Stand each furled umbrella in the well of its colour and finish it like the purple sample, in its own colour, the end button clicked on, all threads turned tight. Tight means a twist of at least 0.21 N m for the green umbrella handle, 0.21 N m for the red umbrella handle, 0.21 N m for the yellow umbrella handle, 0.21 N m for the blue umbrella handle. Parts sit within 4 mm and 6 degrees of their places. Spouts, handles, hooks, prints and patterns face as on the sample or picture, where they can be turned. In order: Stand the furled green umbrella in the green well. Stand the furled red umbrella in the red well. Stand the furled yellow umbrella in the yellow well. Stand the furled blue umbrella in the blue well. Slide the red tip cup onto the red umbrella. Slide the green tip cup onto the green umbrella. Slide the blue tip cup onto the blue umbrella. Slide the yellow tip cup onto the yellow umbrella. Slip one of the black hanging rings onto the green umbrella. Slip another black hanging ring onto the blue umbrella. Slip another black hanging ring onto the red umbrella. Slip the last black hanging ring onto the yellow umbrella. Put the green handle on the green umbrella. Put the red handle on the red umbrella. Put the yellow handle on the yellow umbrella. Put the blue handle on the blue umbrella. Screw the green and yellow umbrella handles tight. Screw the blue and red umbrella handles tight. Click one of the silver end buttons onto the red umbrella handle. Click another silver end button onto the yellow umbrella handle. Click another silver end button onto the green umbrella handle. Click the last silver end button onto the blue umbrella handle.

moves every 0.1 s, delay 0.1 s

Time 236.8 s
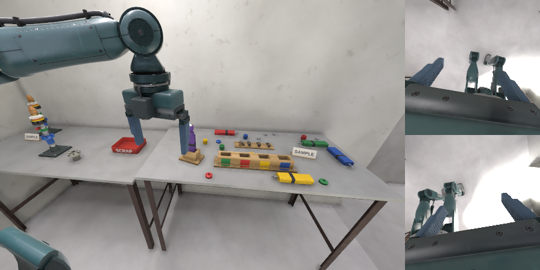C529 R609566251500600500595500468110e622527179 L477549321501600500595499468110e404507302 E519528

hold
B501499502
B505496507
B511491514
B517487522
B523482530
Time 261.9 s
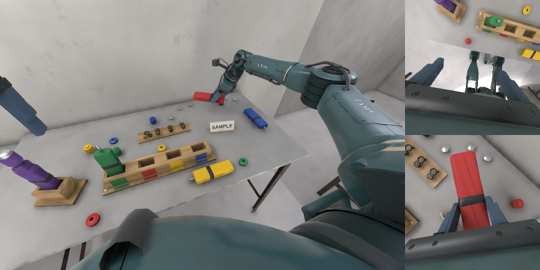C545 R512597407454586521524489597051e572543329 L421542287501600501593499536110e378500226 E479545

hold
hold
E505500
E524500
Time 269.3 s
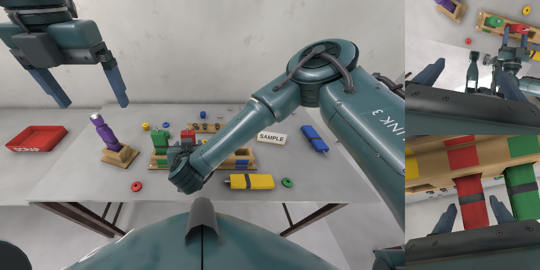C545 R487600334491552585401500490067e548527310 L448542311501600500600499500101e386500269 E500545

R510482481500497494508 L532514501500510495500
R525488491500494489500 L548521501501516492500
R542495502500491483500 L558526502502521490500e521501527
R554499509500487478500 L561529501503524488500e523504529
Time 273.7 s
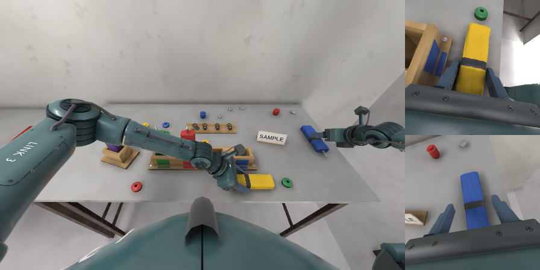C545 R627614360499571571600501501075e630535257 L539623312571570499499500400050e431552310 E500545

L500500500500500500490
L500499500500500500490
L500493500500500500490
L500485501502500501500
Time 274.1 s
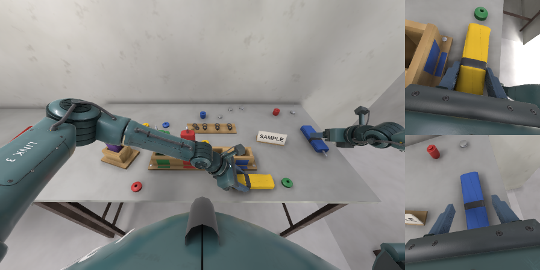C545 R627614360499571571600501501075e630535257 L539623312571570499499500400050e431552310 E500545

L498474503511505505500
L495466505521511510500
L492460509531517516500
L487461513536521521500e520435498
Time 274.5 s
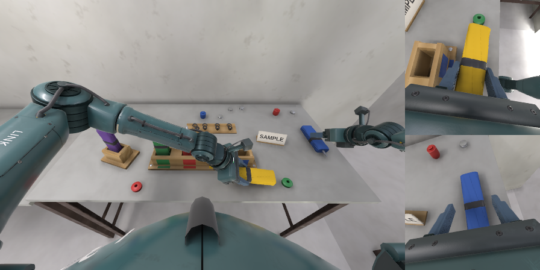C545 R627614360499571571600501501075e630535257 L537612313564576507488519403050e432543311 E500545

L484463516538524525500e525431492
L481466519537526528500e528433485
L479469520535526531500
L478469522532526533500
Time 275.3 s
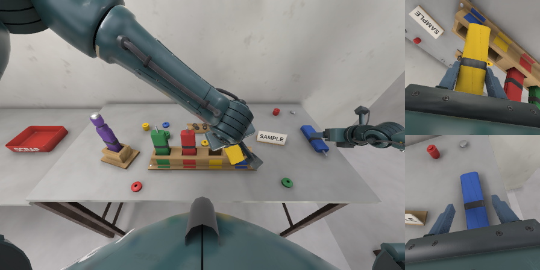C545 R627614360499571571600501501075e630535257 L520585330514580559406529483050e452496298 E500545

R500500500 L481489519512512523500
L491501509507507513500
L497508502503503506500e504508505
L499508500e499511509
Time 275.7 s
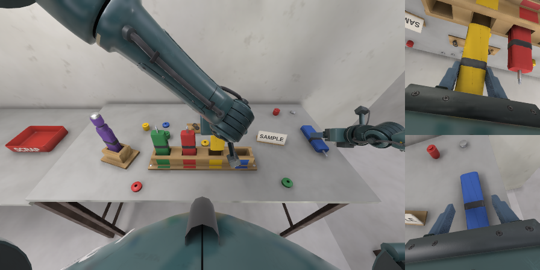C545 R627614360499571571600501501075e630535257 L513582336502571570400501501050e457491292 E500545

L499505500e497508507
hold
L501500499500500500500
hold
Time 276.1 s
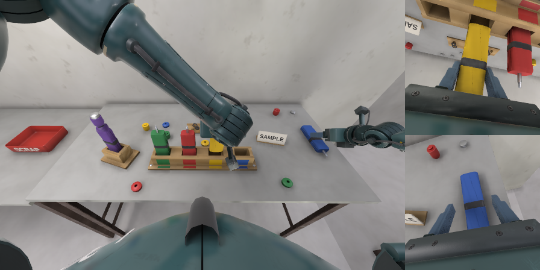C545 R627614360499571571600501501075e630535257 L513584336501571570400501501050e457494295 E500545

L500500500
L500502500
L500504500
L500507500
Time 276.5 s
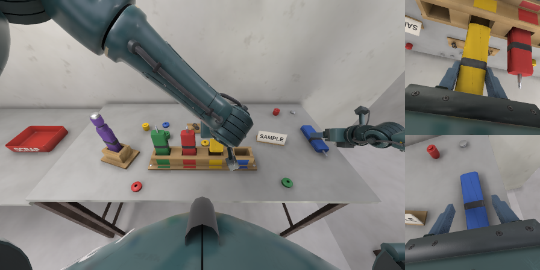C545 R627614360499571571600501501075e630535257 L513584336501571570400501501050e457494295 E500545

L500509500
L500511500
L500512500499500500500e498513509
L500514500e495518513
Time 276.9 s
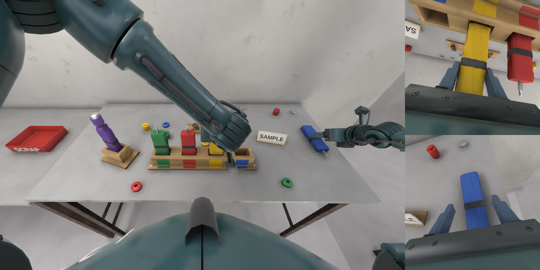C545 R627614360499571571600501501075e630535257 L513588337501571570400501501050e458496296 E500545

L500516500e497518512
L500517499e497519511
L500515499e496520511
L500513500e497517509
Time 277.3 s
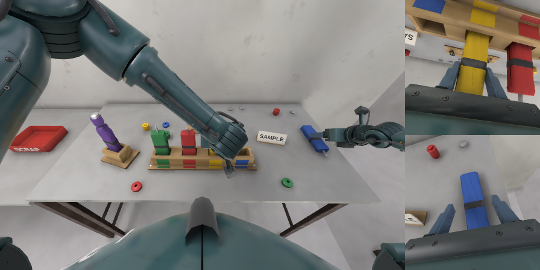C545 R627614360499571571600501501075e630535257 L513595336501572569400500501050e457504301 E500545

L500510500
L500507500
L501504500
L500503500
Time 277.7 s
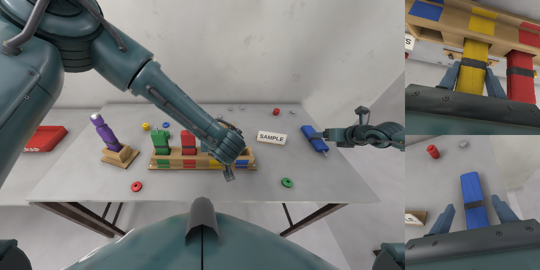C545 R627614360499571571600501501075e630535257 L513599337501572569400501501050e457509304 E500545

L500502499
hold
hold
R500506500 L500500500500500500517
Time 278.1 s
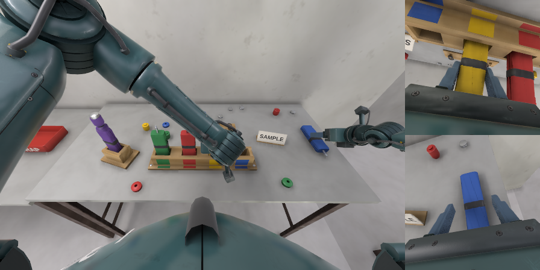C545 R627614360499571571600501501075e630535257 L513600336501572569400501501050e457509304 E500545

R500513499e500508503
R500520499e500513505
R500523499500500499500e499513506 L500499499
R499520500e498510506 L500495496e499500500
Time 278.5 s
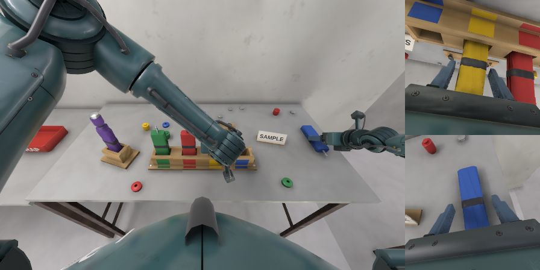C545 R627620360499571570600501501075e630538258 L513600336501572569400501501067e457509304 E500545

R499514500500499500460e499508503 L500488492e498491497
R500506499500500500460e500504501 L499480485e497483493
R501502499500500500460e500501500 L496475481500500500490e494478490
R500500500500500500460 L478482480500500500500
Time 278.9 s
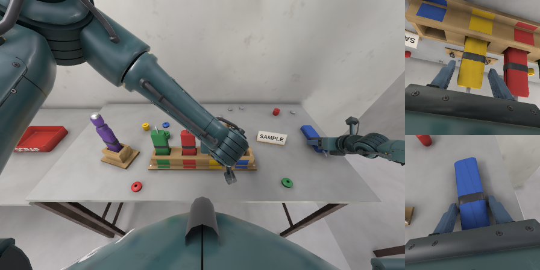C545 R626625360499571570600500501058e630541260 L513594332501572569400501501067e456506303 E500545

R500500500500500500460 L460492482500499499500
R500500500500500500490 L446502483498494494500
R500500500500500500490 L444506485495487488500
R500500500500500500490 L448509486491476479500
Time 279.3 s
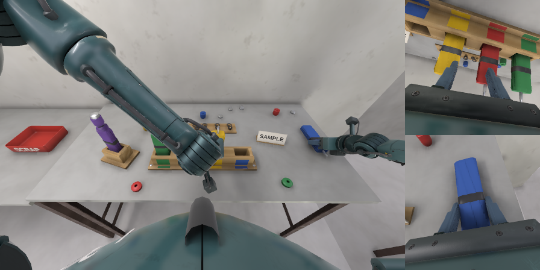C545 R626625360499571570600500501050e630541260 L496591325502573568400506496057e444500301 E500545

R500499500 L456510488488466473500
R500493500 L463510489487460471500
R500485500500501501500e503500490 L466510490487458472500e446521490
R495472499500507507500 L468510490487456473500e451520487
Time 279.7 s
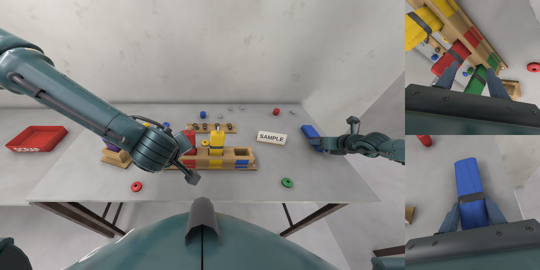C545 R626624359499571570600500501050e630541260 L478595320501583555423536448057e418506300 E500545

R488462497501514514500 L469510490486454475500e454521484
R475457495501522522500 L470510490486453477500e458521482
R464461491501527527500 L470510491486452480500e462520480
R458467490501530530500 L471511491487452483500e468518480
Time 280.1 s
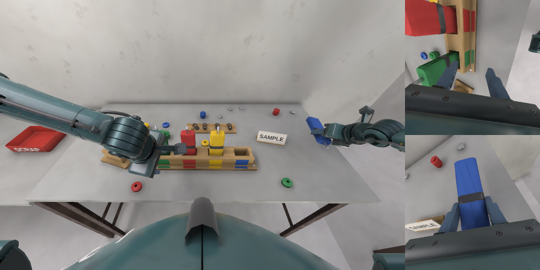C545 R619609358499571570595523478050e632540252 L466599316501593538487538408057e399515293 E500545

R457473489501531531500 L471512491487451485500e471517479
R456477489501532533500 L470514490486450488500e474517480
R455478489501533534500 L469515490486450490500e478516480
R456481489500533534500 L470518491487451493500e482515483
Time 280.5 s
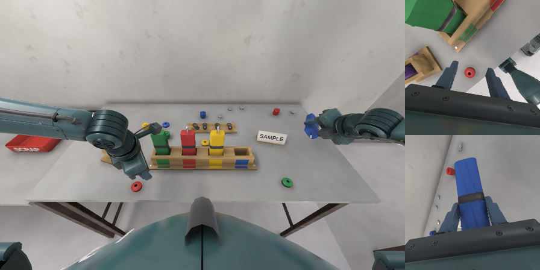C545 R601597353500570571557558442050e633539248 L453604312500598519558515420057e386523285 E500545

R456483489500534534500 L472521492488454495500e485514485
R456484489501534534500 L479520493490464497500
R455485489501534535500 L487518495493476499500
R456487489501533534500 L494512498497487500500
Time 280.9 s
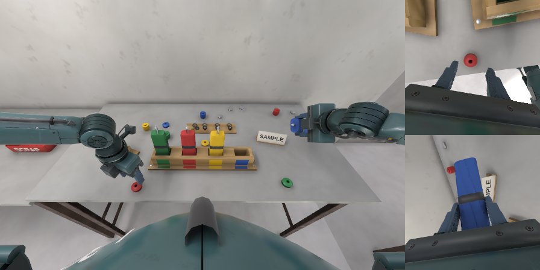C545 R581589348500571571484570430050e632538254 L443613309501600501595499467057e379529278 E500545

R455487489500534534500 L498507500499493500500
R453487488500534534500
R452488488501533533500
R451489487501532532500
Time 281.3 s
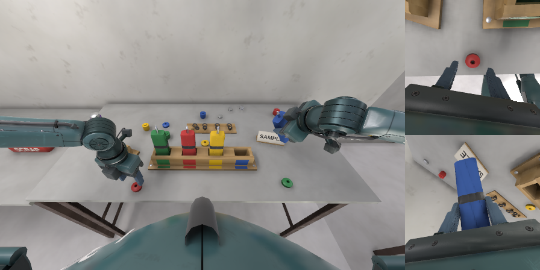C545 R564585343499571570431551448050e629538263 L442615309501600500596499474057e379530278 E500545

R449490487500531531500
R448493487500529529500e469502546
R450496488501526526500e467503544
R465502491501518519500e474505530
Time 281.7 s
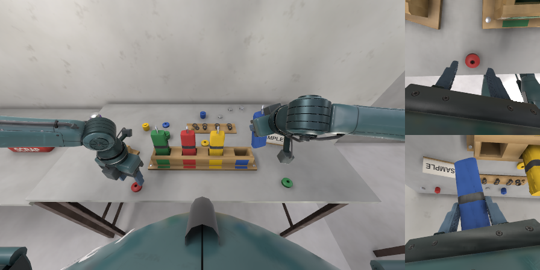C545 R543581338500571570402515485050e619539280 L442615309501600501596499473057e379530278 E500545

R482507495500510511500
R495509498500505505500
R499508499
R500505500
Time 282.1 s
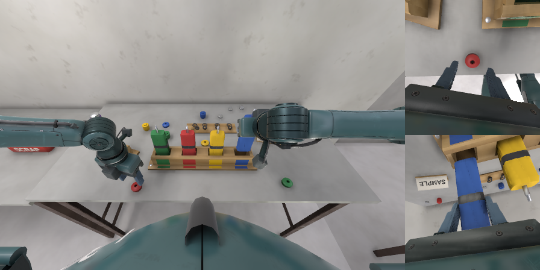C545 R536584336499571570400500499050e611541289 L442614309501600501596499473057e379530278 E500545

R500502500
hold
hold
R500502501
R500504501
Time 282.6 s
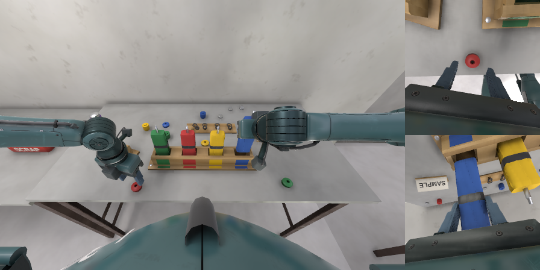C545 R536585336499571570400500499050e611542289 L442614309501600501596499473057e379530278 E500545

R500507501
R500508500
R500510500
R500512500
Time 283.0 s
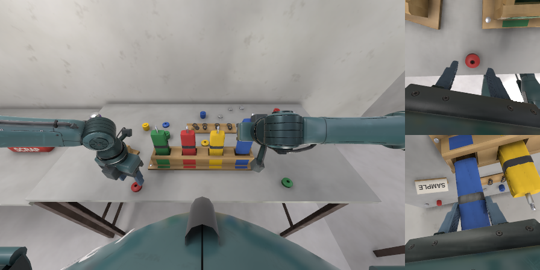C545 R536588336499571570400500499050e611543289 L442614309501600501596499473057e379530278 E500545

R500514500
R500515500500500501500
R500516500
R500515499
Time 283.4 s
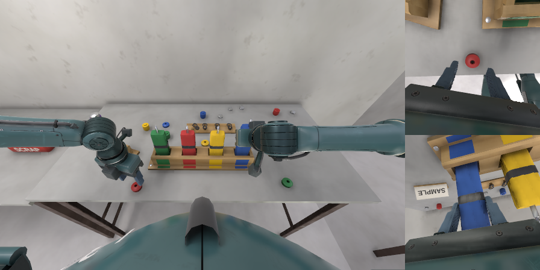C545 R536594336499571570400499499050e611546289 L442614309501600501596499473057e379530278 E500545

R500512499
R500509500
R500507500
R500505500
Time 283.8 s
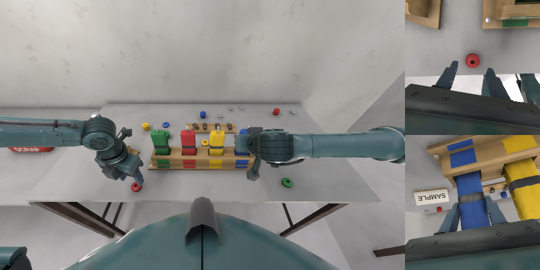C545 R536599336499571570400499499050e611549288 L442614309501600501596499473057e379530278 E500545

R500503500
hold
hold
hold
R500500500500500500517 L500507499e500506501
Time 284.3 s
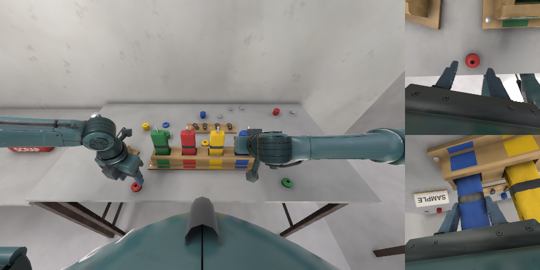C545 R536600336498571570400499499050e611550288 L442614309501600501596499473057e379530278 E500545

L500514499e500512502
L500521499e503514505
R500500499e499496502 L500524499e503513507
R500495496 L500520499e504511505
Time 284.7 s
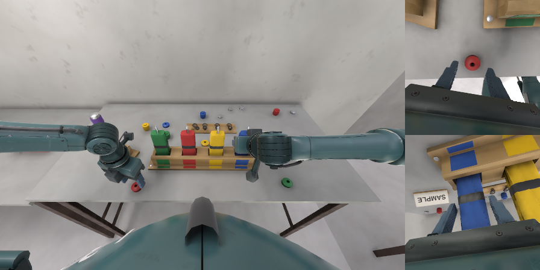C545 R536600336499571570400499499067e611550289 L442621309501600500596499473057e380535280 E500545

R500488492 L500514500500500500460
R501481485498502501500 L500506500500500500460
R504476480496503502490 L500502500500500500460
R517484476490507506500 L500500500500500500460
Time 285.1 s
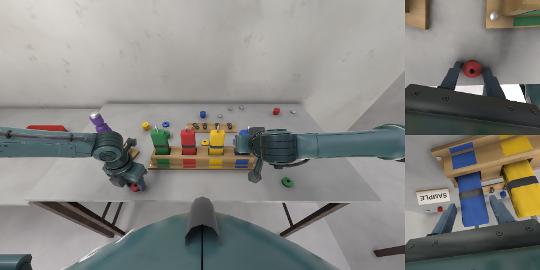C545 R536595333499572570400499500067e611547288 L442625309501600500596499473041e380536281 E500545

R533498476485512510500
R546511476478518513500e533493455
R550518477474522513500e531492453
R551523477472525512500
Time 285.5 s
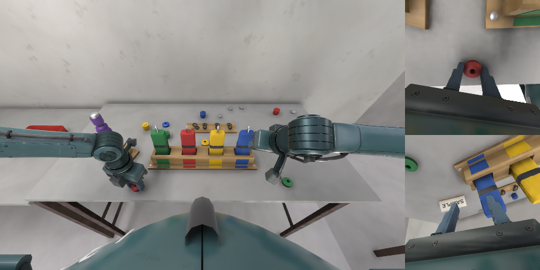C545 R548593323499584554402488517057e621544276 L442625309501600500596499473034e380537281 E500545

R548528478473526510500 L500499500
R545534480473526507500 L500494500
R538536483476523504500 L500486501
R525531488483516502500 L503473502
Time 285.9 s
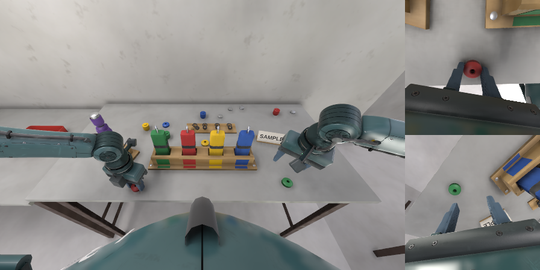C545 R568605315499598517418490556057e629544261 L442625309501600500596499473034e380536281 E500545

R512523494490510500500 L508460505
R504514498496505500500 L516451510
R501507499498502500500 L524449515
L531450519e523473521
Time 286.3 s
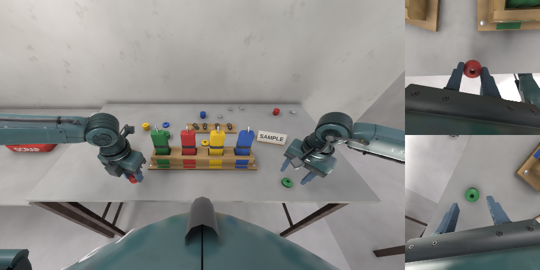C545 R575615311499600500429499570057e629546260 L446610311501600501596499473034e380531280 E500545

R500501500 L535454522
L539458524
L542461526
L543465526
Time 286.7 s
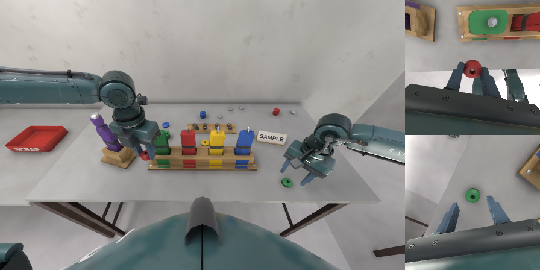C545 R575616311499600499429500571057e629546260 L462588321501600500596499473034e396519293 E500545

L545467528500500500500
L546472528e547485521
L544477527
L533488520
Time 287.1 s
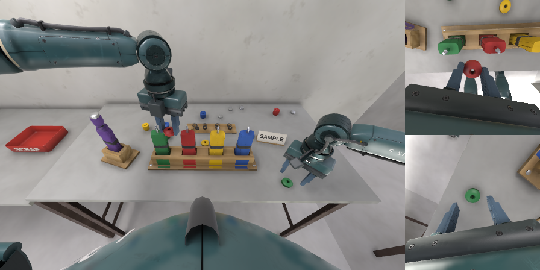C545 R575616311499600499429500571057e629546260 L479576331500600499596500473034e410514300 E500545

L521497513
L508504506
L502505503
hold
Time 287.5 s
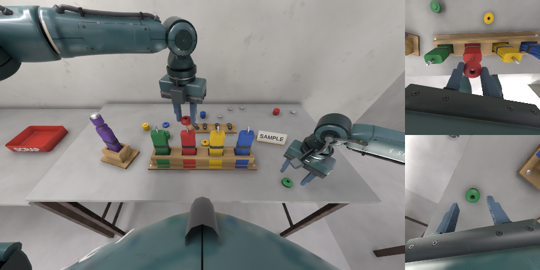C545 R575616311499600499429500571057e629546260 L489573337500600500596500473034e421513304 E500545

hold
hold
L500502500
L499505500
L499507500
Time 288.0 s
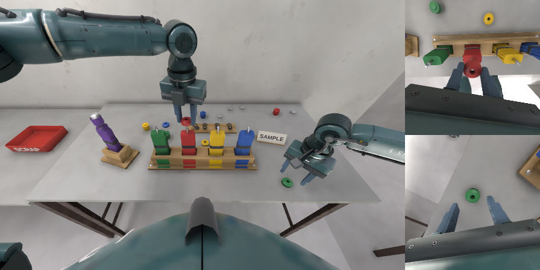C545 R575616311499600499429500571057e629546260 L489575337501600500596499473034e421514304 E500545

L500508500
L500510500
L500512500
L500513500
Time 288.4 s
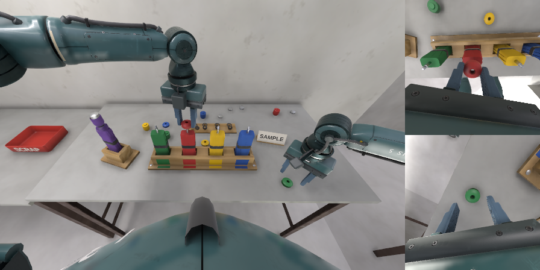C545 R575616311499600499429500571057e629546260 L488579337500600500596500473034e420516305 E500545

L500513500
L500512500
L500510500e501501501
L500507500
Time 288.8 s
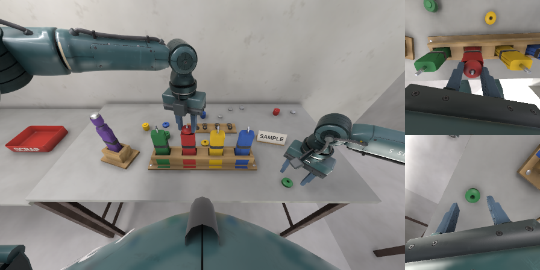C545 R575616311499600499429500571057e629546260 L488583337500600500596500473034e420518305 E500545

L500504500
hold
hold
R499506500 L500501500500500500517
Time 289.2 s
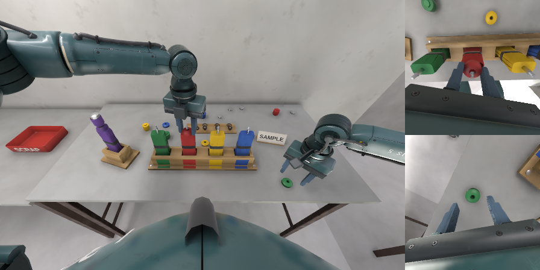C545 R575616311499600499429500571057e629546261 L489585337501600500596499473034e421518306 E500545

R499514500
R500521500
R500524500501500500500 L500499500
R500520501 L500493500
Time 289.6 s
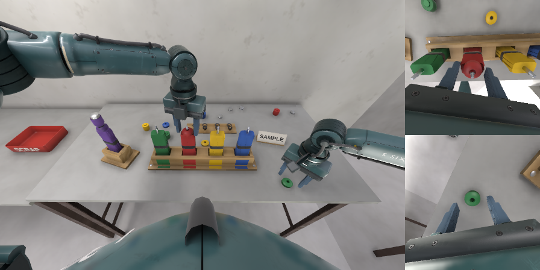C545 R575622311499600499429500571057e629548261 L489586337501600500596499473051e421518306 E500545

R500514500500500500460 L499485500
R500507500500500500460 L495473501
R500502500500500500460 L489464501
R500500500500500500460 L471461500
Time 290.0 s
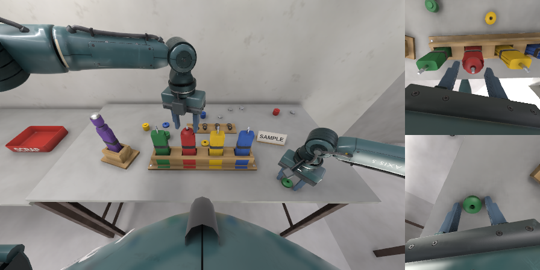C545 R575627311499600500429499571044e628550262 L488580337501600500596499473051e420516305 E500545

R500499500500500500465 L453466500e464487479
L441473500e457491474
L436478500e455497472
L436483499e458502472
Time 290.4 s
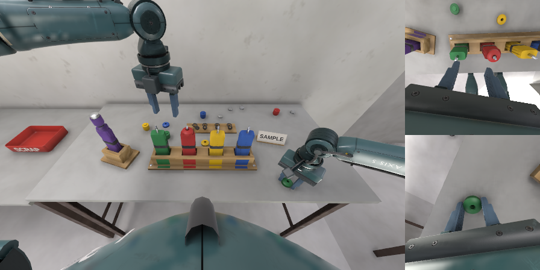C545 R575627311499600500429499571034e628550262 L471565337501600500596499473051e406511297 E500545

R500499500 L434485500e460505470
R500493500 L436489499e465508471
R500483500 L438490500e470508473
R500466500 L447493500e477507477
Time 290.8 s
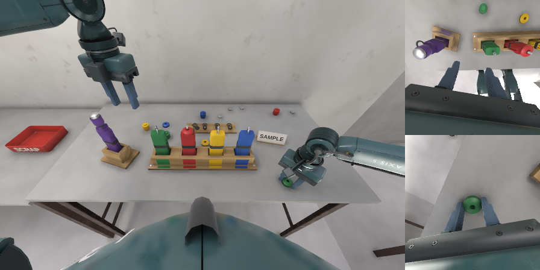C545 R575626311499600500429499571034e628549262 L444559337501600501596499473051e390513285 E500545

R500453500 L459495500
R500449500 L475497500
R500455500e502485498 L489499500500500500500
R500468500 L497500500
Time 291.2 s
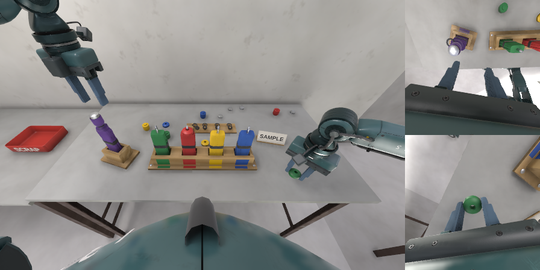C545 R575609311499600500429499571034e630545259 L426556337501600501596499473051e382515277 E500545

R500482500
R500493500
R500498500
hold
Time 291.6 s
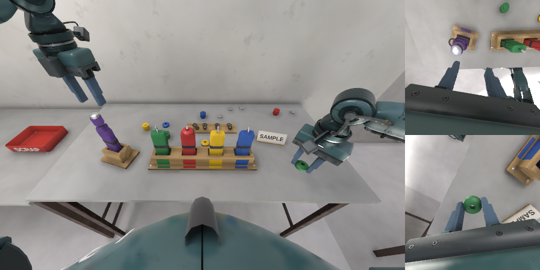C545 R575600311499600500429500571034e630542259 L425556337501600501596499473051e382516277 E500545

hold
B504500500
B515500500
B531500500
B546501499
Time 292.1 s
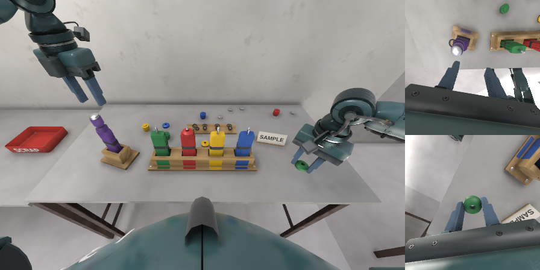C545 R575599312499600500429499571034e630542260 L425556338501600501596499473051e382516278 E500545

B555501499
B558501499
B555500499
B548500499
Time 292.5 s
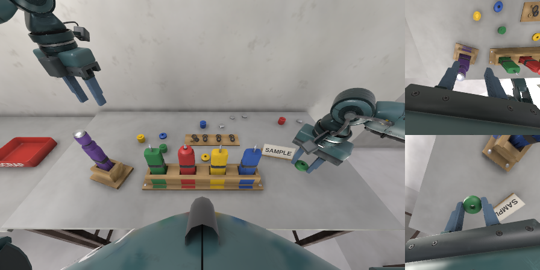C545 R575600311499600500429500571034e630542259 L425557337501600500596499473051e382516276 E500545

B535500499
B519501499
hold
hold
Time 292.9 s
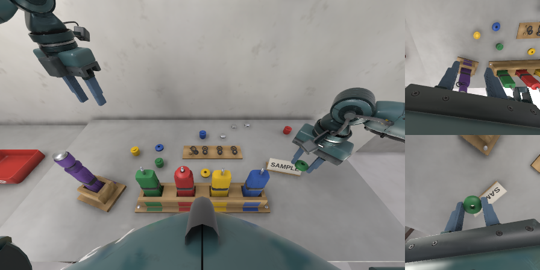C546 R575600311499600499429500571034e630542259 L425557337501600500596499473051e382516276 E500545

hold
hold
hold
hold
